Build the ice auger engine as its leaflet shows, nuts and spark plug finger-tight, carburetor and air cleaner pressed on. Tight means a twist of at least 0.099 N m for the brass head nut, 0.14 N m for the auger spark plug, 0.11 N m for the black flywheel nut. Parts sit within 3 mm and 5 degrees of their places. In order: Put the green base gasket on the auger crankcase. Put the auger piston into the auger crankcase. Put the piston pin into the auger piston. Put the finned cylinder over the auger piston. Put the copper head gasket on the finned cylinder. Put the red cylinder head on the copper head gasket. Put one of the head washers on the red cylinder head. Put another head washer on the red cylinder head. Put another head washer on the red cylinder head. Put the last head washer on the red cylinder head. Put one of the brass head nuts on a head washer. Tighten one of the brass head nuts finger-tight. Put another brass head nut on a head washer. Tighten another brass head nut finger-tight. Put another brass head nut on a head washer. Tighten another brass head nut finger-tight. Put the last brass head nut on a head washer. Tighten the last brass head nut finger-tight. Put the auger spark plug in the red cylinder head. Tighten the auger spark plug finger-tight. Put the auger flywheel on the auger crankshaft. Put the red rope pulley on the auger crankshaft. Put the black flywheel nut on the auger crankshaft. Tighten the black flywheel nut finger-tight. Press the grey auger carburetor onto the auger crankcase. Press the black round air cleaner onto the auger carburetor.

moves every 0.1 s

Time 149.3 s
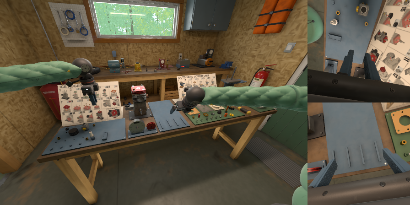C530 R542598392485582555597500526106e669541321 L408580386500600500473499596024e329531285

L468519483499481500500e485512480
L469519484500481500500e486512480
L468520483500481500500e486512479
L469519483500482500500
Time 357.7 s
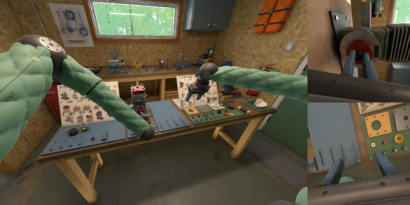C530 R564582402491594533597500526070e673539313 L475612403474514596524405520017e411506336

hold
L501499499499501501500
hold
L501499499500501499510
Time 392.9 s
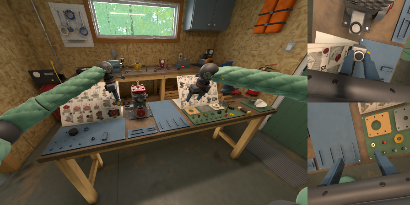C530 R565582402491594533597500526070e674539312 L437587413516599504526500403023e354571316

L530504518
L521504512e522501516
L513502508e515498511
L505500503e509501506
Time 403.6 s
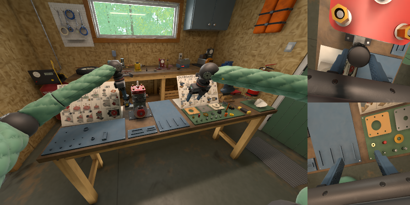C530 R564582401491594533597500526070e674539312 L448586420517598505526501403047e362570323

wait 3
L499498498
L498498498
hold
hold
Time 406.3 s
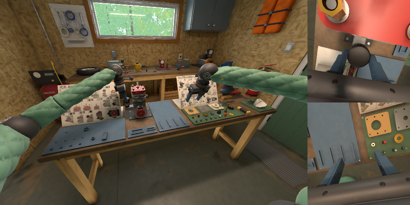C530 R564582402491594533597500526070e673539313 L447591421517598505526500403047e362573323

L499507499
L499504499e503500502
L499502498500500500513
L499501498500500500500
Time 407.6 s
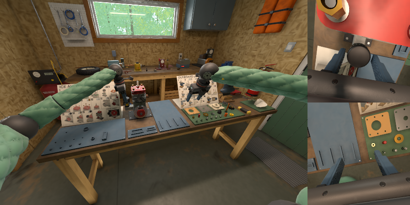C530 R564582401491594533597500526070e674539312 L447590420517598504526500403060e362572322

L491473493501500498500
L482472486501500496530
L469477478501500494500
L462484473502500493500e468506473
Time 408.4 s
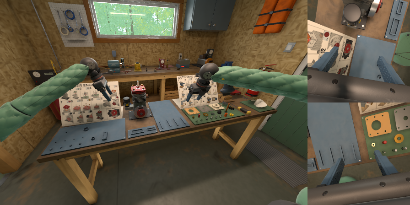C530 R565582402491594533597500526070e674539312 L426578405531595509526501403090e340574302

L480502485501500496500
L486501490500500498500
L493500494
L497499497500500499500
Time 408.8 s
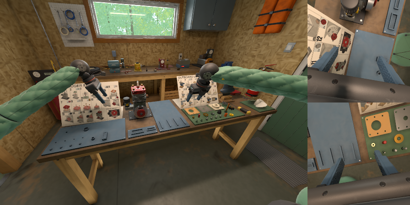C530 R565582402491594533597500526070e674539312 L419579399536593510526500403090e336577296

hold
hold
hold
hold
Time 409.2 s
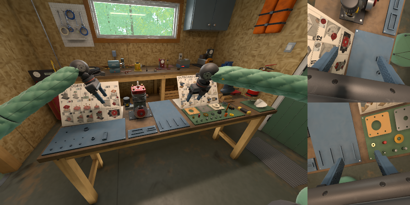C530 R565582402491594533597500526070e674539312 L418579399537593510526500403090e335577296

hold
hold
hold
hold
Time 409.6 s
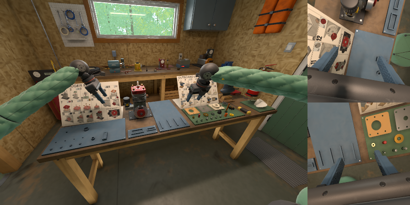C530 R565582402491594533597500526070e674539312 L418579399537593510526500403090e335577296

hold
hold
hold
hold
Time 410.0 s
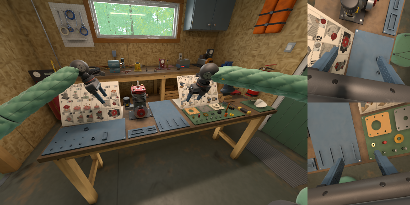C530 R565582402491594533597500526070e674539312 L418579399537593510526500403090e335577296

done
